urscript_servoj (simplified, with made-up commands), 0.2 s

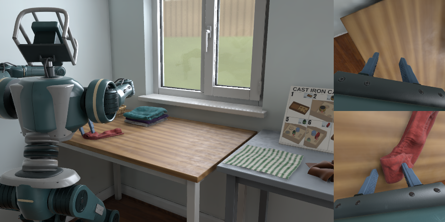R joints 91 0 -100 88 -87 98 98, 380 25 789, -5 -30 -95, -18 -94 31, 58. L joints 111 41 -111 83 106 -85 73, 529 249 893, 0 0 -100, 57 -82 0, 50. Torso joints 263. Base. Camera -1077 -688 1291, 95 18 -24, 18 -98 -1
right: servoj([1.5802, -0.0085, -1.7426, 1.5276, -1.5116, 1.7081, 1.7185])
right: rq_move(120)
left: servoj([1.9361, 0.7211, -1.9341, 1.4492, 1.8557, -1.4881, 1.2699])
left: rq_move(139)
set_torso([0.263])
set_base([0.000, 0.000, 0.0000])

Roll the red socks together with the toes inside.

right: servoj([1.5723, -0.0188, -1.7475, 1.5114, -1.5154, 1.7022, 1.7224])
right: rq_move(134)
